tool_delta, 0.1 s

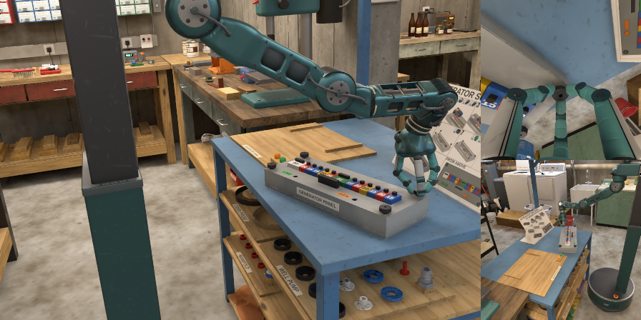R 422 495 1087, 13 98 -13, 72 -19 -67, 20, tips 0 -19 151, 16 9 152, -16 9 152. Base. Camera 576, -2 34 94, 100 6 0

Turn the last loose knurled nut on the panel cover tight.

R500499499501491556485t500518491i478487486m522486486 B500500500
